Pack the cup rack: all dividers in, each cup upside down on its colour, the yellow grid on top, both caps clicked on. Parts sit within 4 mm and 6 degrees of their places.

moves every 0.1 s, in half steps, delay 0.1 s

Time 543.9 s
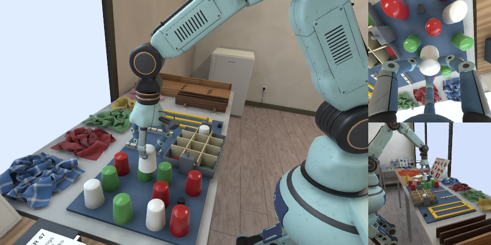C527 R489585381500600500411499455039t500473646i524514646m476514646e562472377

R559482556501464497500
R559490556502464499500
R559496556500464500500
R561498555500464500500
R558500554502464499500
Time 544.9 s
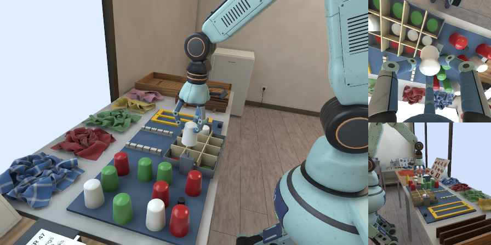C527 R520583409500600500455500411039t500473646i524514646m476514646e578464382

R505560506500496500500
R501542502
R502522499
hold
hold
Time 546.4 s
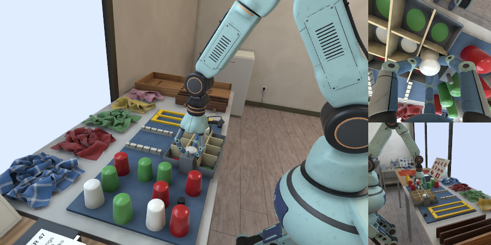C527 R521609410500600500457500410039t500473646i524514646m476513646e563474390

R500500500t500499500i501501500m499501500
Rt500497500i503501500m497502500
Rt500495500i504502500m496502500
Rm497502500
hold
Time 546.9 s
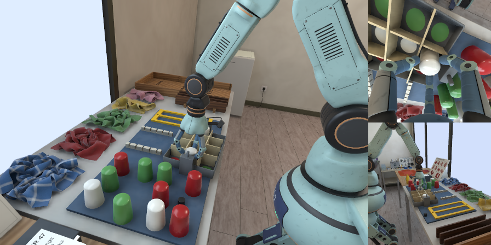C527 R521609410500600500457500410048t500468646i528516646m472516646e563474390

R500498500t500499500i502501500m499501500
R500488500t500499500m499501500
R499476498
R497466490
R492458479500504500500
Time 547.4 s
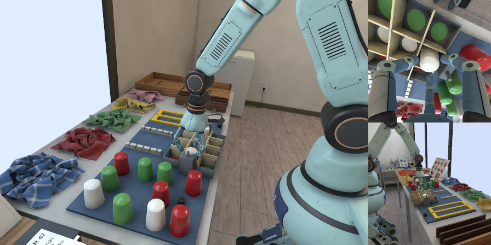C527 R520604409500600500457500410052t500466646i530517646m471517646e566471388

R482458455500510500500
R473464431500514500500
R465476417500518500500
R462486410499520498500
R464494409499518498500
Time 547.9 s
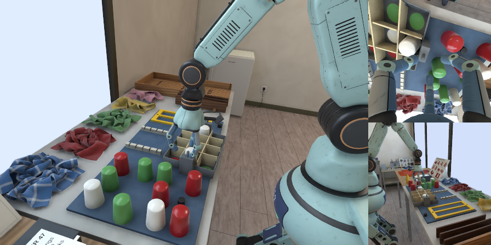C527 R513596390501600501445501417052t500466646i530517646m471517646e568468379

R464498409498518501500
R464500409498520501500
R464502409498520501500
R464506409498518501500
R465510410498518501500
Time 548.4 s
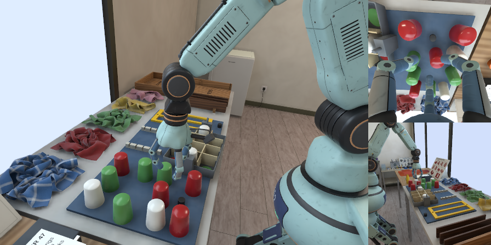C527 R503596365501600501431501428052t500466646i530517646m471517646e562471370

R465518417498518501500
R470526426498516501500
R480528452498510501500
R491526478498504501500
R499516494
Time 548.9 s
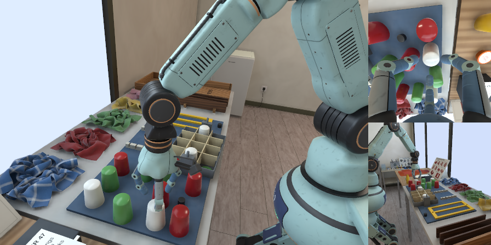C527 R496603349501600500423501436052t500466646i530517646m471517646e554477363

R500504500
hold
hold
hold
R500510500
R500520500500502500500
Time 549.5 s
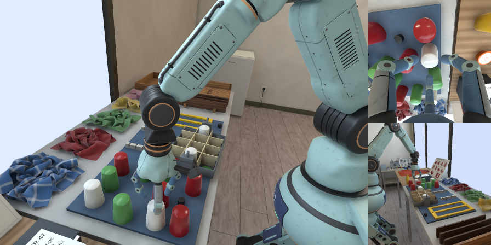C527 R496604349500600500423500436052t500466646i530517646m471517646e553478363

R498528501
R498530501t500504500i496498500m504498500
R500522500
R502510499t500504500i496498500
R500504500t500504500i496498500m503498500
